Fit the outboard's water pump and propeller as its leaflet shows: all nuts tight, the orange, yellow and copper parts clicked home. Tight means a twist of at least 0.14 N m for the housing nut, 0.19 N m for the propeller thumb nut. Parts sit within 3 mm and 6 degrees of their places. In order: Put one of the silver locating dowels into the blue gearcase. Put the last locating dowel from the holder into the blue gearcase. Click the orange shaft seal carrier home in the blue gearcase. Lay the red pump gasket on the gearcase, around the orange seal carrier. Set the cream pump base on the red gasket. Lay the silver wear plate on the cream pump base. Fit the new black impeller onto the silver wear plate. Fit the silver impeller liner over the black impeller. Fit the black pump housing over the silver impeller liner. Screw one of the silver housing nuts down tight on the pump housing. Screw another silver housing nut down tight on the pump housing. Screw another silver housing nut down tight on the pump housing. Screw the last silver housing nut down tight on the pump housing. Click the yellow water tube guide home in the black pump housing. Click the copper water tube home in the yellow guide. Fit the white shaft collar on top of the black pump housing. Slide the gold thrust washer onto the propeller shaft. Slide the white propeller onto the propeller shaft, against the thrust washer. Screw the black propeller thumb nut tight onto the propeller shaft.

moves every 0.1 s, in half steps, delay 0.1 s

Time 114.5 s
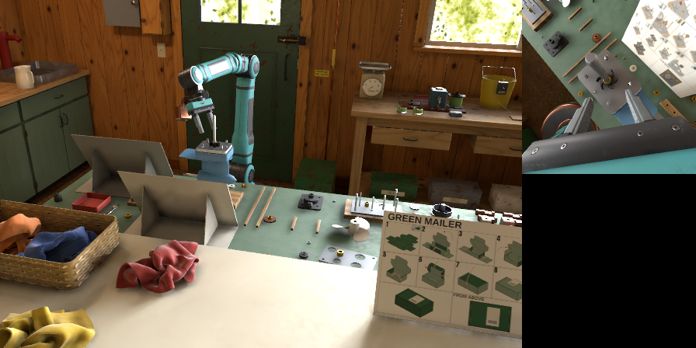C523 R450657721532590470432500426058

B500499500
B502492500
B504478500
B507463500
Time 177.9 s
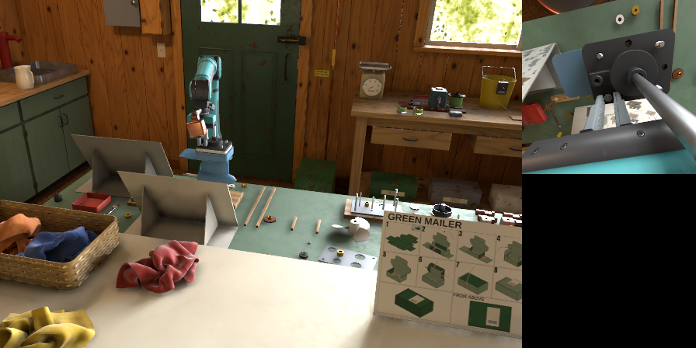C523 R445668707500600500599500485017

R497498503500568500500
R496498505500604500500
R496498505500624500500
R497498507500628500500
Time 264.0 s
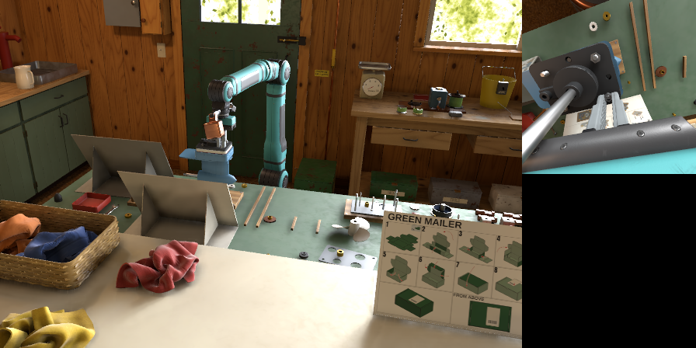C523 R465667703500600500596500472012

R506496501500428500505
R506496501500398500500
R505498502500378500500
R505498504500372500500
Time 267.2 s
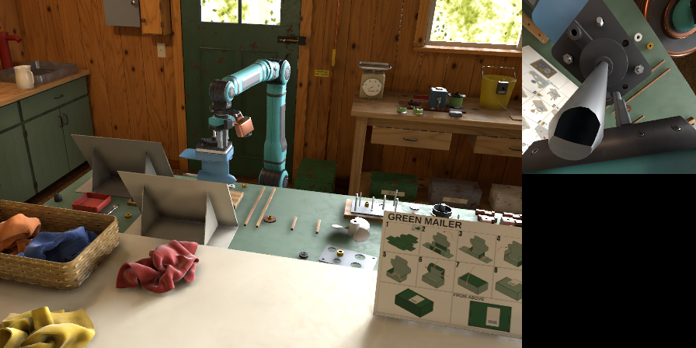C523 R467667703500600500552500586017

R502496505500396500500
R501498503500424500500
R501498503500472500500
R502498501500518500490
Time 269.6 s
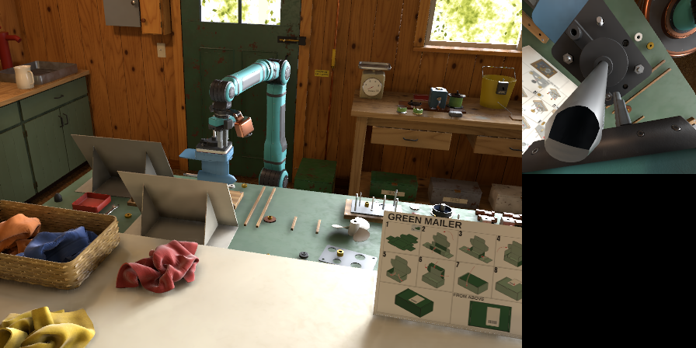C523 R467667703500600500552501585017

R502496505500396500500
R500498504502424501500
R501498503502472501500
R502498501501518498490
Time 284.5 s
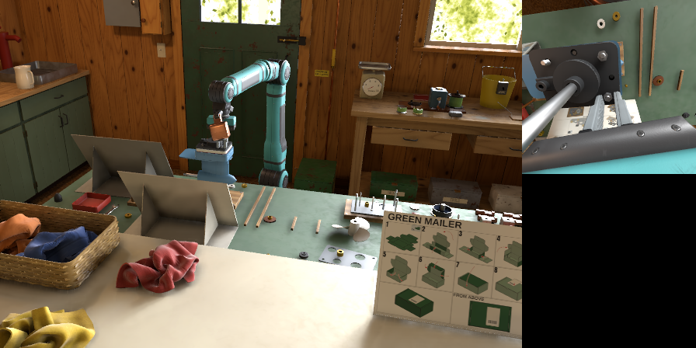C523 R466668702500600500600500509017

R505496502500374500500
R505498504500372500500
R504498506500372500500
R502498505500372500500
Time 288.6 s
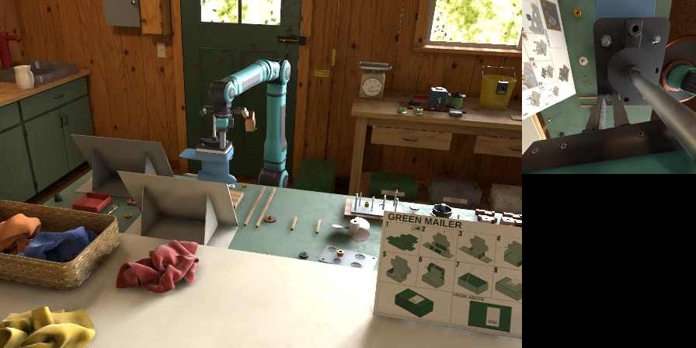C523 R467668703500600500519500598013

R499498497500628500500
R498498499500628500500
R498498499500626500500
R497498501500626500500
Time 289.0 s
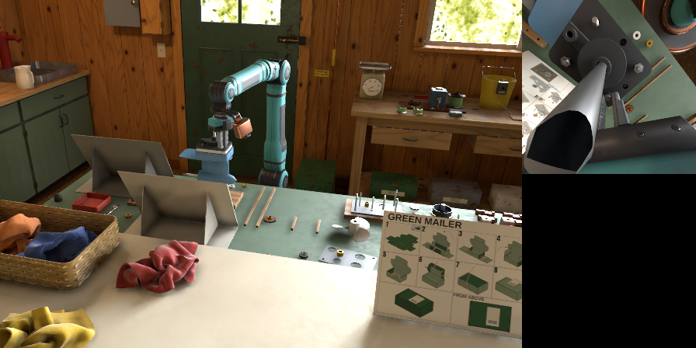C523 R466668702500600500585500552013

R497498503500624500500
R497498503500604500500
R498498504499576502500
R501498503499528502500
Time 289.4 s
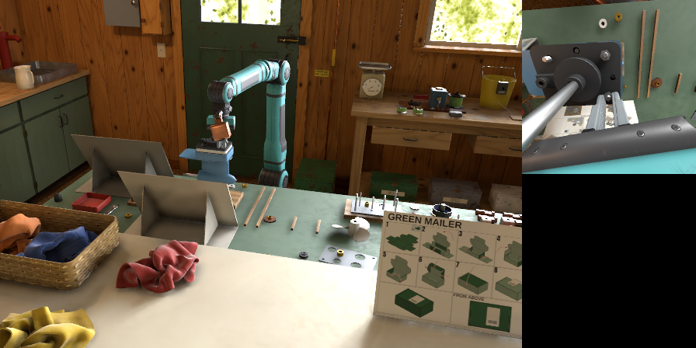C523 R465668702501600500598499481013

R503498503500482500510
R505498502500432500504
R505498502500396500500
R505498502499378502500
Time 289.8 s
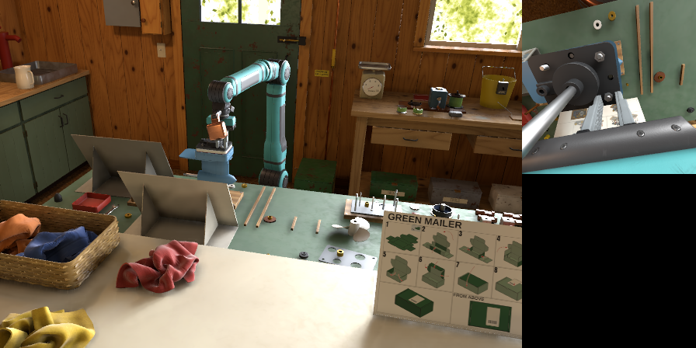C523 R466668702500600500600500498017

R505498502500372500500
R505498504500372500500
R505498504500372500500
R504496506500372500500
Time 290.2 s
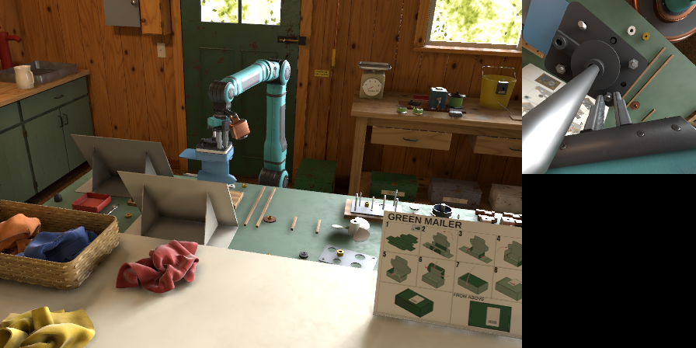C523 R467668703500600500569500573017

R504496506500376500500
R502498505500396500500
R500498504500424500500
R501498503500472500500
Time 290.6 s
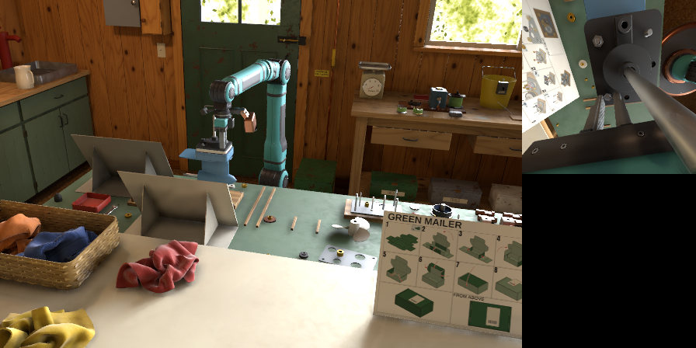C523 R467668704500600499501501600017

R500498500502518501490
R501498498502570501500
R501498498500604500500
R499498497500624500500
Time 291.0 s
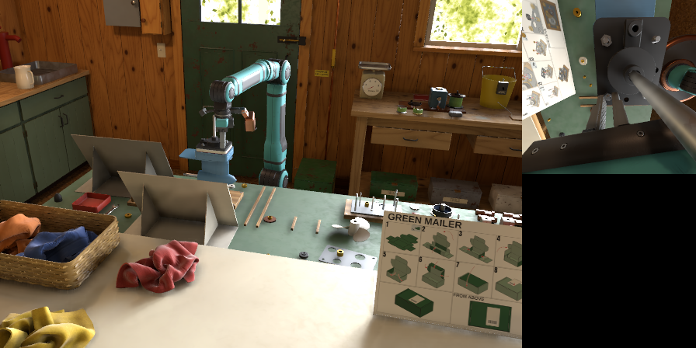C523 R467668703500600500519500598012

R498498499500628500500
R498498499500628500500
R497498501497628501500
R497498501499626502500
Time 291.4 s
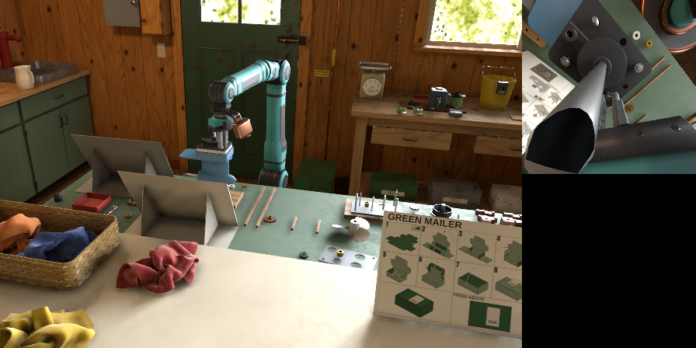C523 R466668702500600500585499552012

R497498503500622500500
R498498504500604500500
R498498504500576500500
R501498503500528500500
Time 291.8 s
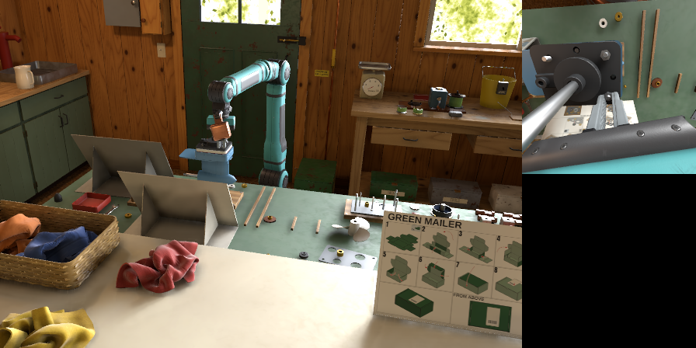C523 R465668702500600500598499481012

R503498503500482500510
R505498502499432502505
R505498502499396502500
R505498502500378500500
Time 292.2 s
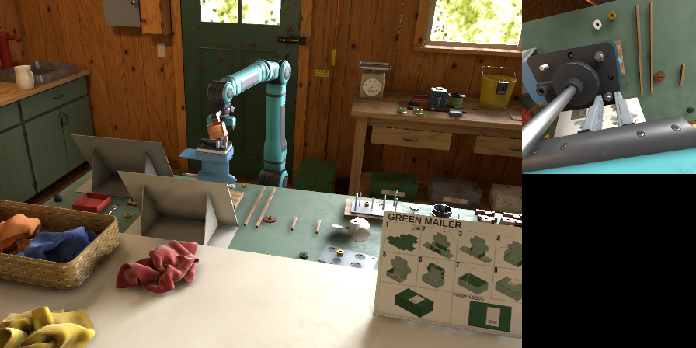C523 R466668702500600499600500498017

R505498502500372500500
R505498504500372500500
R504498506500372500500
R504498506500374500500
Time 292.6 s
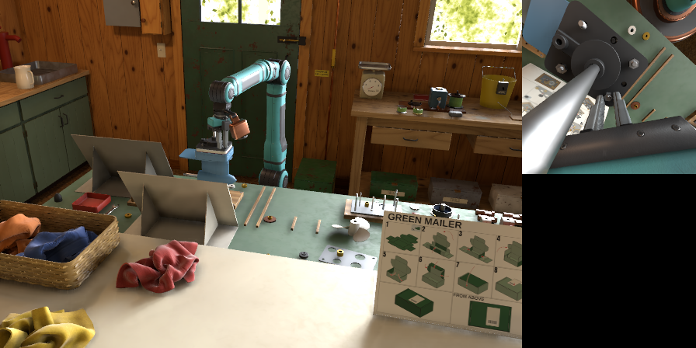C523 R467668703500600499569500573017

R502498505500376500500
R502498505502396501500
R502498505502424501500
R501498503500472500500
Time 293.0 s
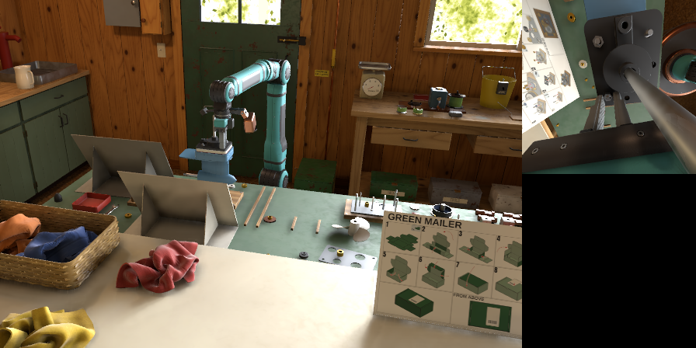C523 R467668704500600500501500600017

R502496501500518500490
R501498498500568500500
R501498498500604500500
R499498497500624500500
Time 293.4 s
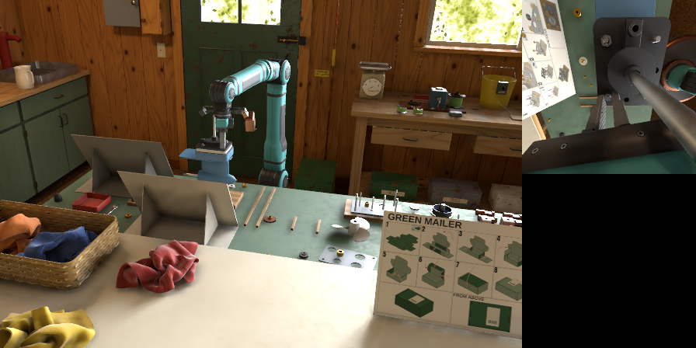C523 R467668703500600500518500598013

R498498499500628500500
R498498499500628500500
R498498499498628499500
R497498501498628499500
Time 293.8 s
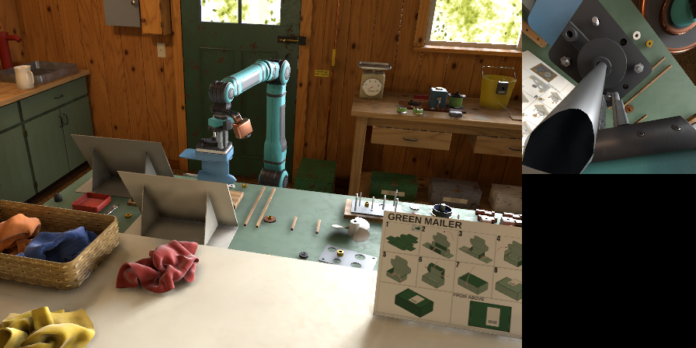C523 R466668702500600500585500552012

R497498501500622500500
R497498503500604500500
R498498504499578502500
R501498503499544502500
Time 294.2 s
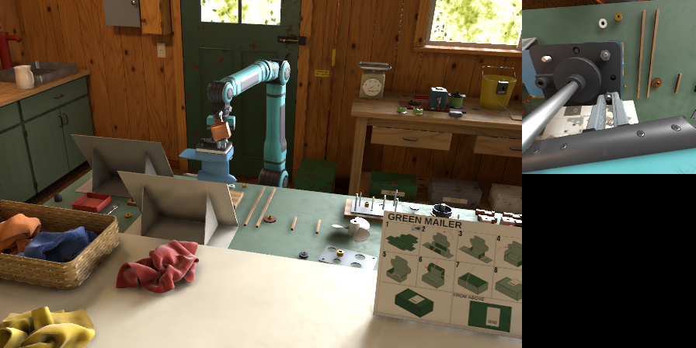C523 R465668702501600500598499480012

R501498503
R501498503502504501500
hold
hold
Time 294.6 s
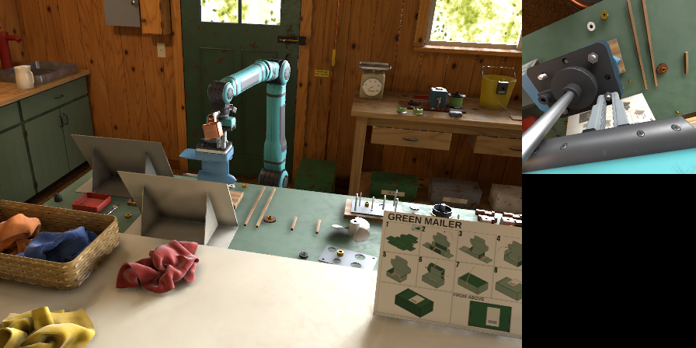C523 R465668702500600500595500467012

R503498503500486500500
R504498502500468500510
R505498502500432500505
R505498502500400500500
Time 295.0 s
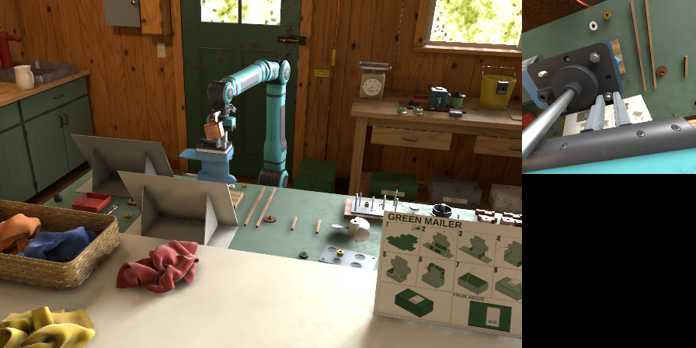C523 R466668702500600500598500480022

R505498502500378500500
R505498502500378500500
R503498503500406500500
R503498503500442500500
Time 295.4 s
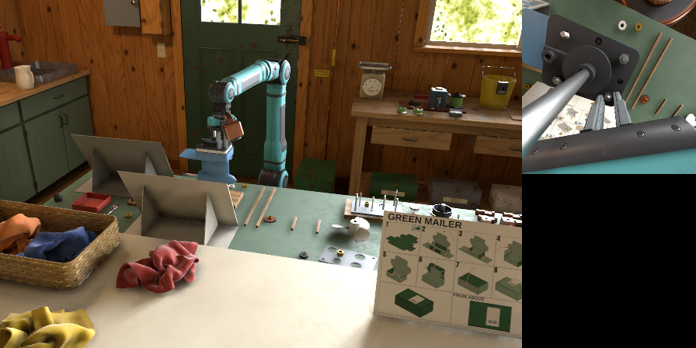C523 R466668703500600500585500552017

R501496503500484500500
R500496500500520500490
R498498499500566500500
R497498501501602498500
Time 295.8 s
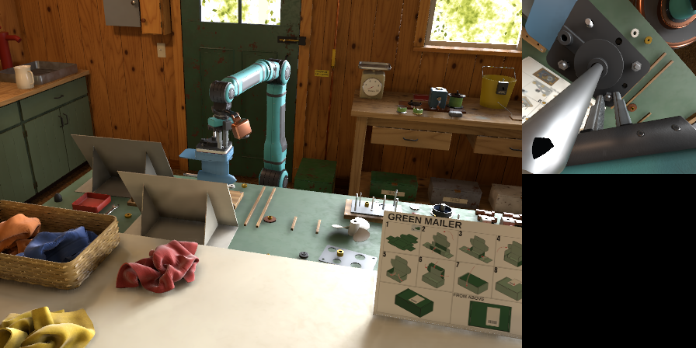C523 R466668703500600500582500558012

R497498501500622500500
R497498501500622500500
R499498502500594500500
R499498502500560500500
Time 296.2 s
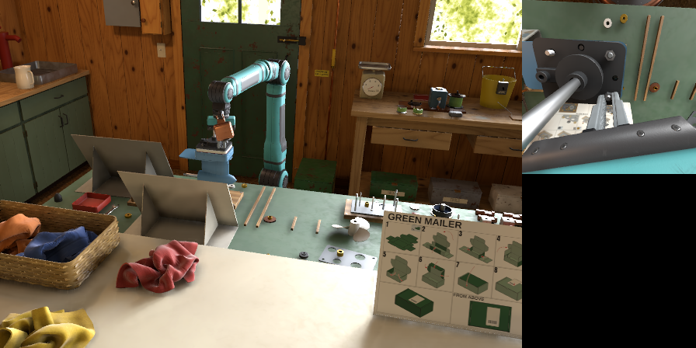C523 R465668702500600500599500486012

R501498503499528502500
hold
hold
R501498503500500500500
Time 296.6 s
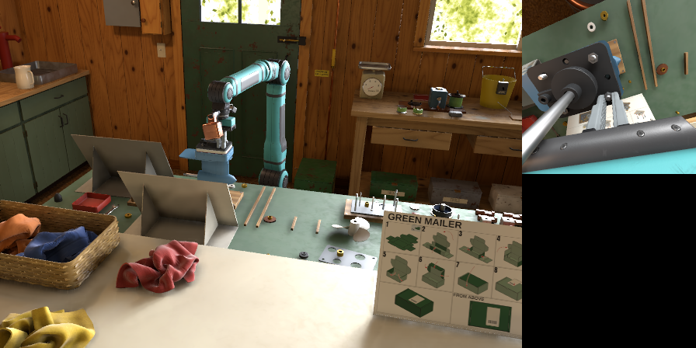C523 R465668702500600500595500468012

hold
R501498503500498500500
R502498501500486500500
R504498502500468500510
R504498502500432500505
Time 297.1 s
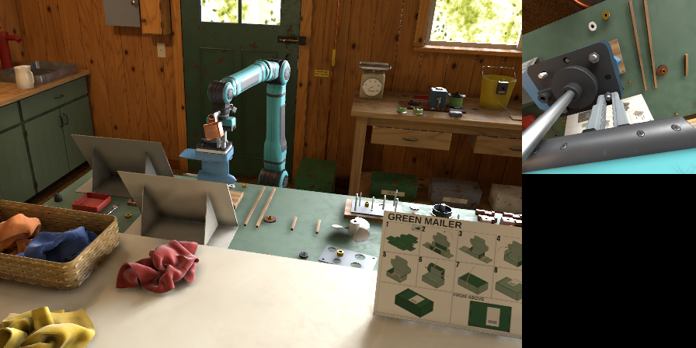C523 R465668702500600500597500476022

R505498502500400500500
R505498502500380500500
R505498502500378500500
R505498504500404500500
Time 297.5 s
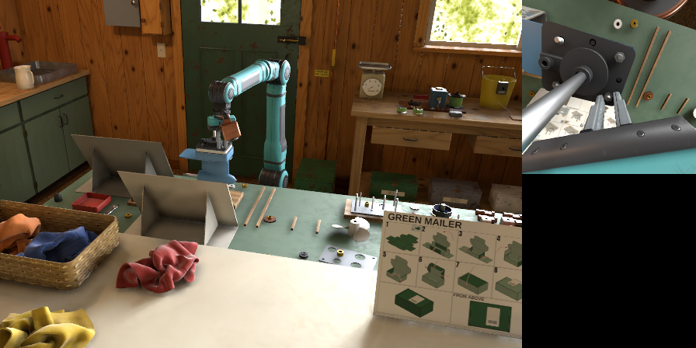C523 R466668702500600500589500545017

R503496503500440500500
R501496503500486500500
R500498500500526500490
R498498499500570500500
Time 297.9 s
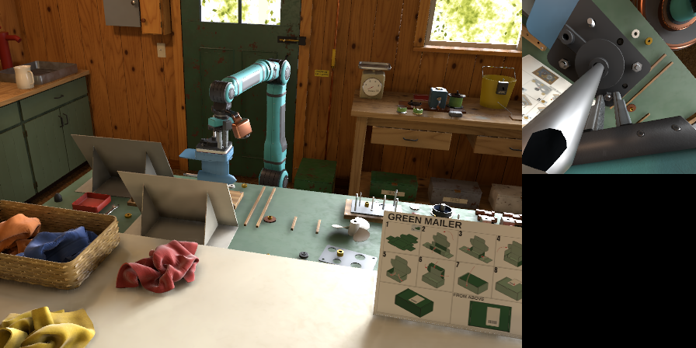C523 R466668703500600500579500561015

R497498501500598500500
R497498501500592500500
R499498502500566500500
R501498503500534500500
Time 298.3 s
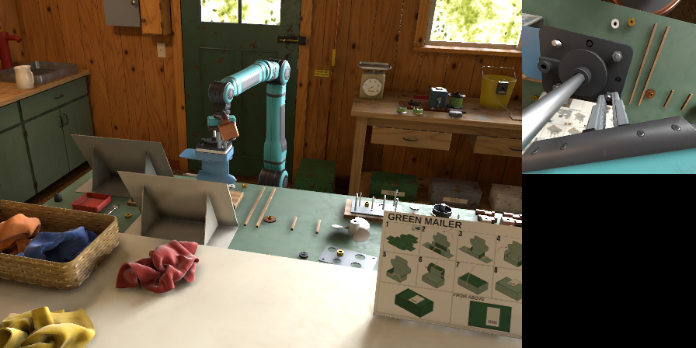C523 R466668702500600500599500511012

hold
hold
hold
R501498503500510500500
R501498503500520500500
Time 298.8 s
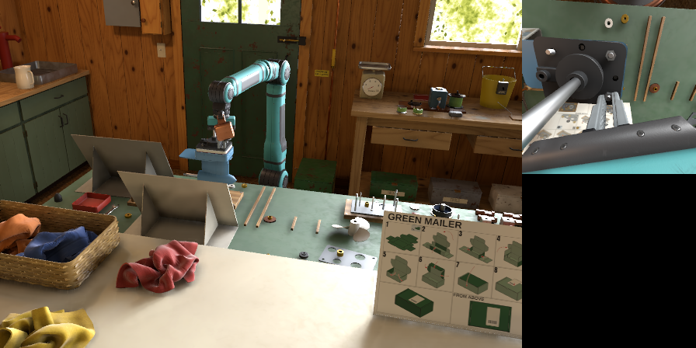C523 R466668702500600500600500506012

R499498502498542499500
R499498502500558500500
R499498502500554500500
R499498502500536500500
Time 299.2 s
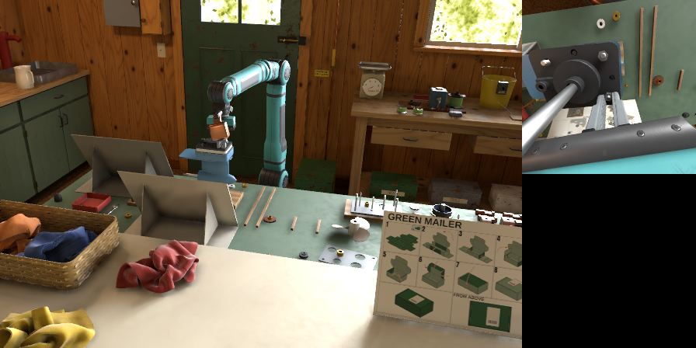C523 R465668702500600500598500479013

R501498503499518502500
hold
R501498503500504500500
hold
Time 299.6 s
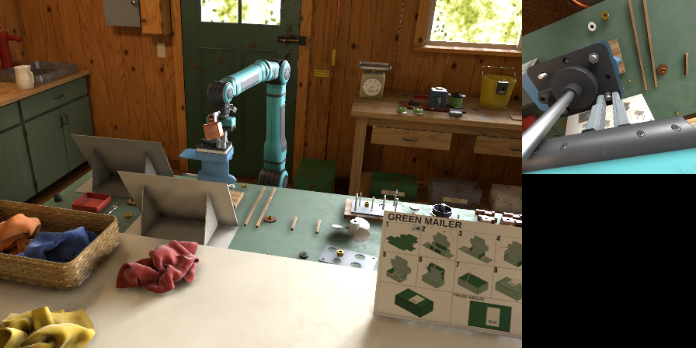C523 R465668702500600500595500469013

hold
R501498503500502500510
R502498501500502500504
R502496501
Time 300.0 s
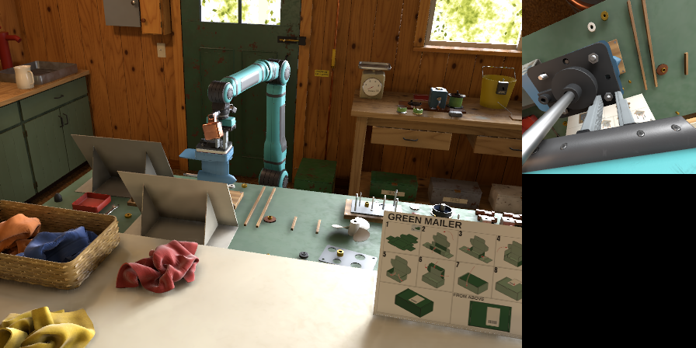C523 R465668703500600500595500468017

R502488501
R504476502
R512462499500494500500
R526454496499488502508
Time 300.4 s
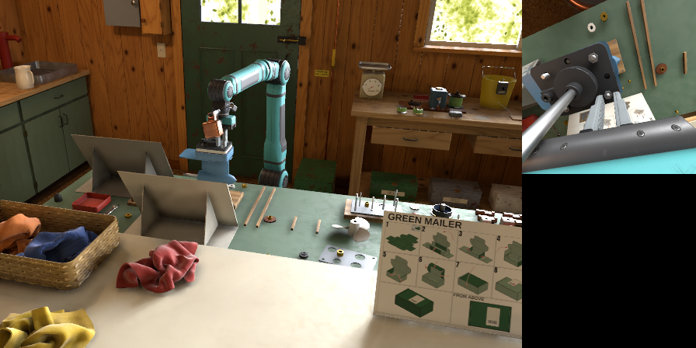C523 R466665702500600500595500468017

R550468485499476502500
R573490480499466502500
R588506474499458502500
R592510476498456504500
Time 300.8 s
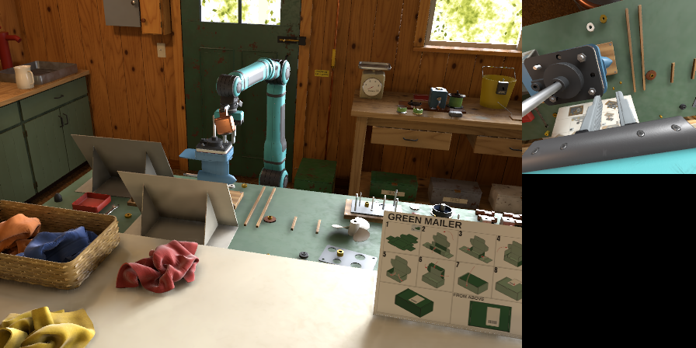C523 R478661698499600500599501488025

R592510480498456504500
R591512484499456502500
R589512487499456502500
R588514489500456500500
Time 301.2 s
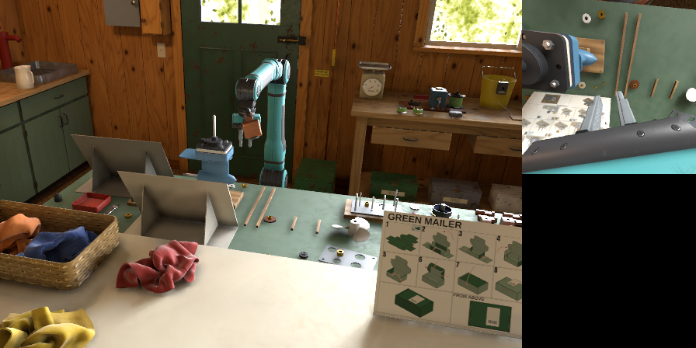C523 R494664695496600498599504517025

R588514494500458500500
R588514496502458501500
R586514499501456503500
R584516503502456501500
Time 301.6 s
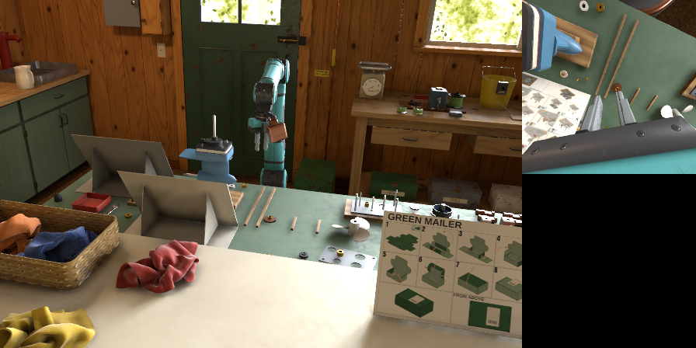C523 R511667693495600498590505544025

R582518508500456500500
R583518511500456500500
R582516513500456500500
R581518515503456499500
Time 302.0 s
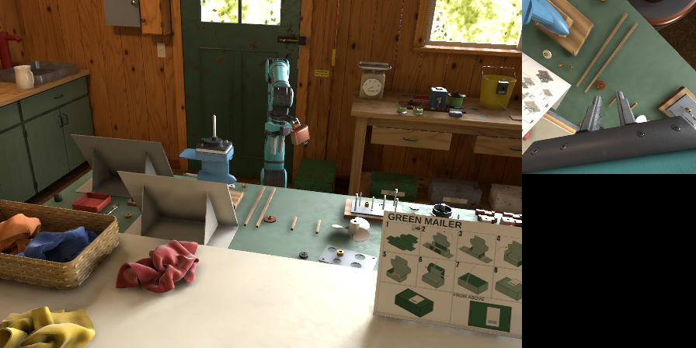C523 R526670694495600497573506568025

R580520516503458499500
R579520520503458499500
R580520523503458499500
R578520526503456499500
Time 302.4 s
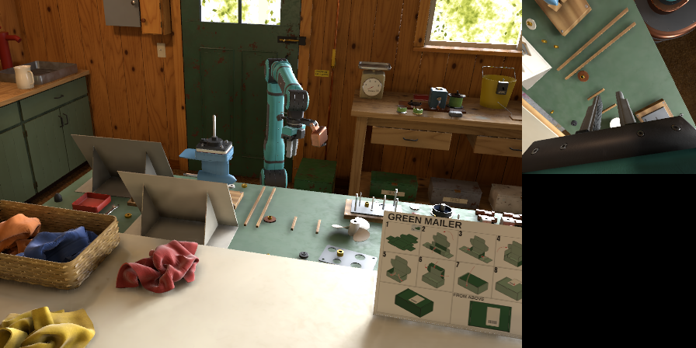C523 R542675697495600498552504585025

R578520526503456499500
R577520528503456499500
R576522530503456499500
R576524532503456499500
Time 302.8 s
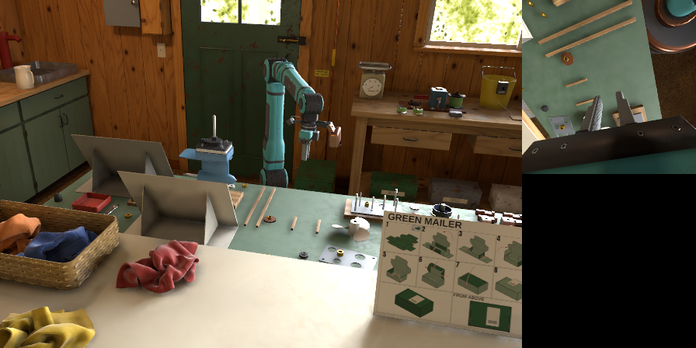C523 R556679702495600498525503597025

R576524532503458499500
R576526530503458499500
R577526528501456498500
R578530526502456496500
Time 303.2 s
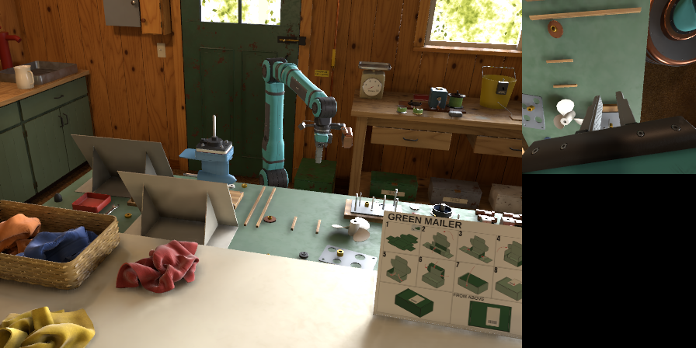C523 R571684707496600498497502600025

R578532526503456497500
R579534525503458499500
R578534522503458499500
R578536522501456498500
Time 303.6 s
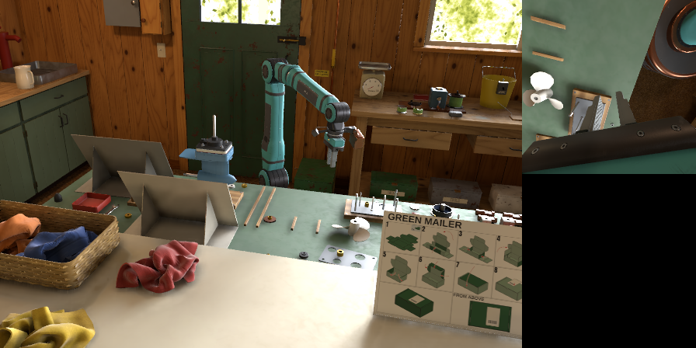C523 R586691711496600499469500595025

R580540518502456496500
R580540518503456497500
R580542516503456499500
R581546515503456499500
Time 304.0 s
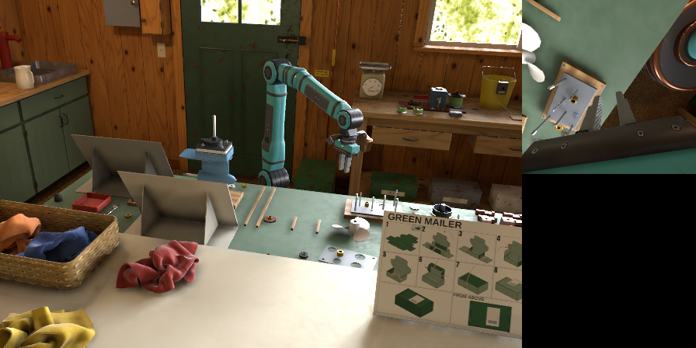C523 R601699714497600499443499582025

R580548512501458498500
R581552510502458496500
R582552508502456496500
R583556506501456498500
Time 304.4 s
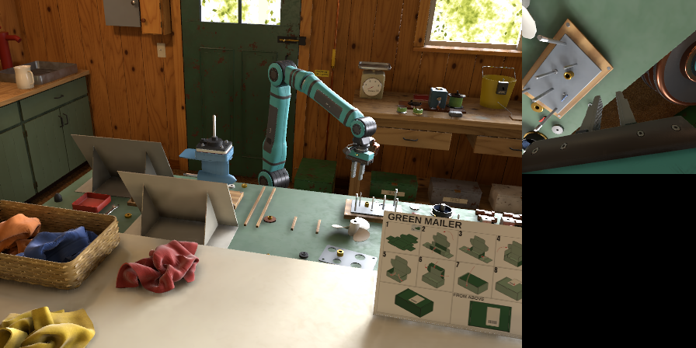C523 R617709716498600500422499563025

R578554502501460498500
R572554502501462498500
R564548500501466498500
R555542500501470498500
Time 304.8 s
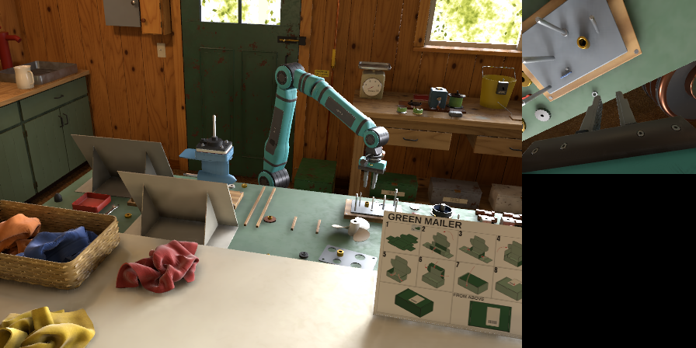C523 R631719716499600500409499541025

R544534500501478498500
R534526502499482497500
R523516502499488497500
R514508502501492498500
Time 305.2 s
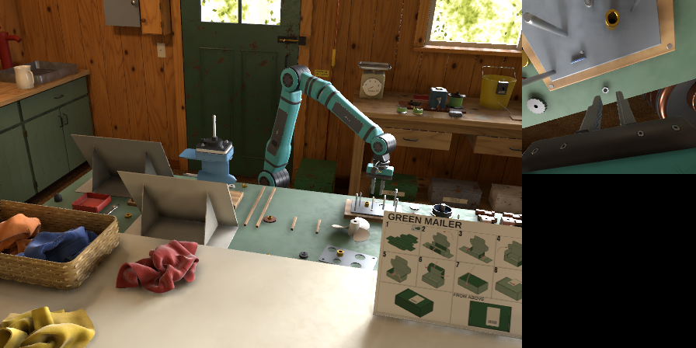C523 R638725715500600500404500529025

R506502501
hold
R499498502
hold
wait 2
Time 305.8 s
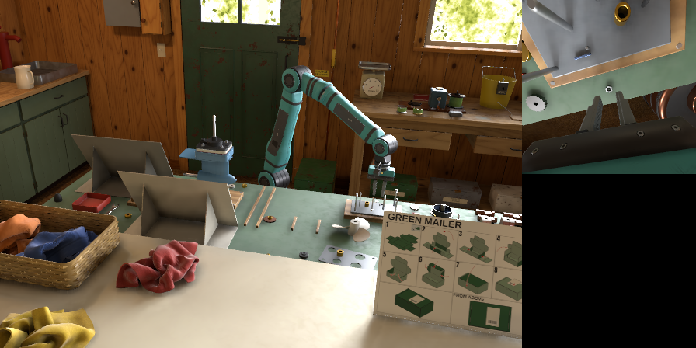C523 R639726715500600500404500527025

hold
R497496503
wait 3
R499506502
R499518502498498499500
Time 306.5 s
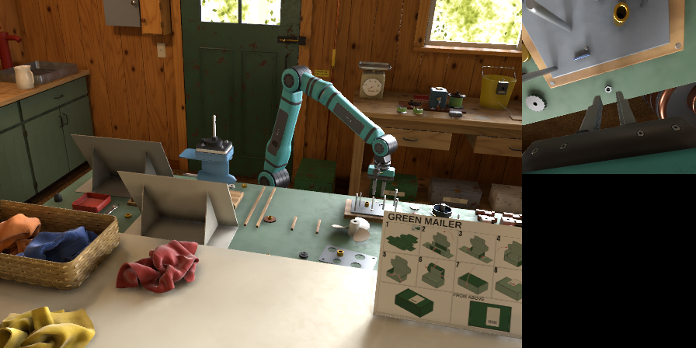C523 R639726715500600500404500527025

R499532502498496499500
R498538504
R498534504500498500500
R499524502
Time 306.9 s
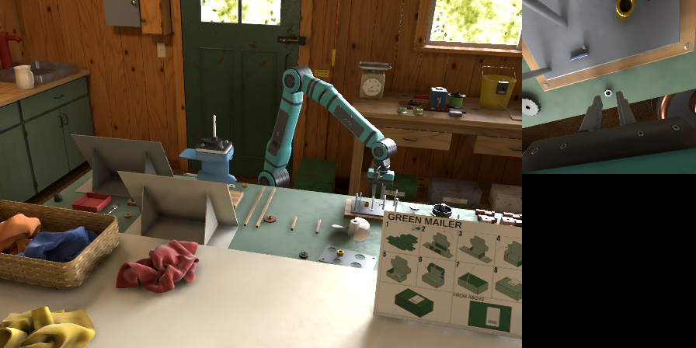C523 R639732715500600500403500526025

R497512501
R497504501
hold
R499498502500500500481
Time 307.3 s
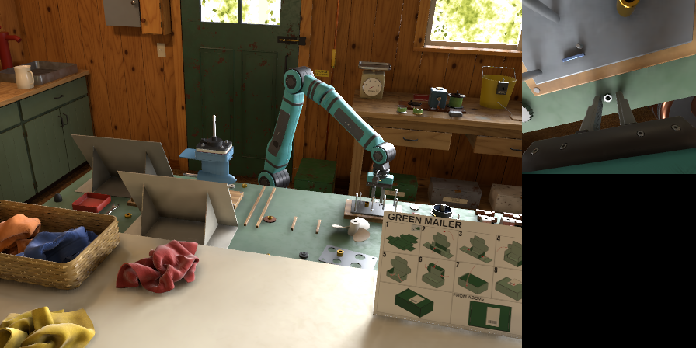C523 R639735715500600500403500525025

hold
hold
hold
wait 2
R499488502
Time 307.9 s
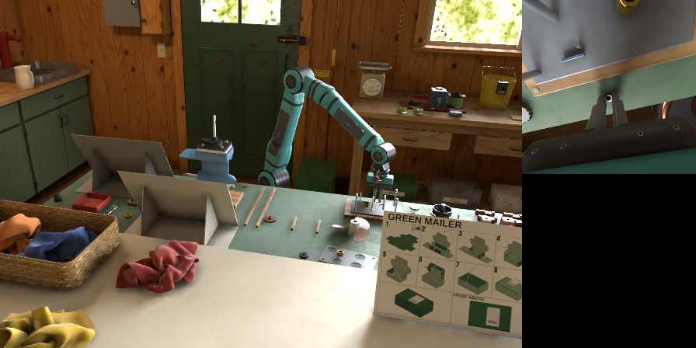C523 R639735715500600500403500525012

R497474503
R487456505500508500500
R473440507500518500500
R457426509500530500500
